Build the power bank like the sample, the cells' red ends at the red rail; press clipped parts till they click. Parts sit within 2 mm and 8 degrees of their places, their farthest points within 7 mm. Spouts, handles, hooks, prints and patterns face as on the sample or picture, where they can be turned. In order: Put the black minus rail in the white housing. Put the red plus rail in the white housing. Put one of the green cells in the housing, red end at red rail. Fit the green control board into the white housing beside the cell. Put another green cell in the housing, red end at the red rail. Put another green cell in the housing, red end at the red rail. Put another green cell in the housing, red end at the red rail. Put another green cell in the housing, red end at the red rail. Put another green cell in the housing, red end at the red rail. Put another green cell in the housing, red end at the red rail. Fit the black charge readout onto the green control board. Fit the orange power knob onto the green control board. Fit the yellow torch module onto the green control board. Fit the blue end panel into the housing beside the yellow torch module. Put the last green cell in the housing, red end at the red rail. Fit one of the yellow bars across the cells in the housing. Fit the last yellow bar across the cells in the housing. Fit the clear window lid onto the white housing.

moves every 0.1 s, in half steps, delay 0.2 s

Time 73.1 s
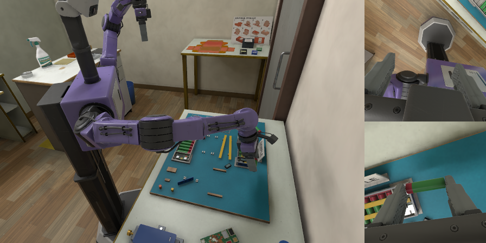C536 R565657392527596489451504413062e482582354 L455560509500600499518500402094e402550557

R402508589513562509500
R402508589513560509500
R402508591513560507500
R402508591513560507500
R402508591513562507500
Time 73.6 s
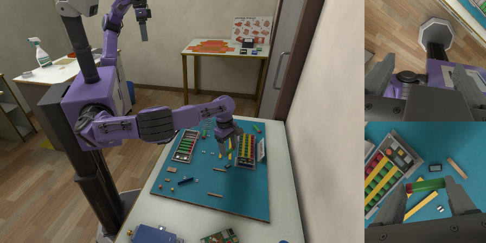C536 R543658412516598489416507446062e482578358 L455560509500600500518500402094e402550556

R402508591513562509500
R402508591515560509500
R404508591515560509500
R404508591513560507500
R410512587513556507500
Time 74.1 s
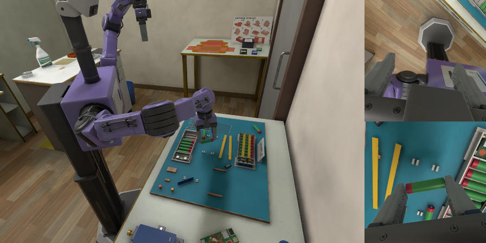C536 R521660433506600493400505493062e485579364 L455560509500600500518500402094e402550556

R420518578511550507500
R442524558508538505500
R466532535506522504500
R487528515
R496518502
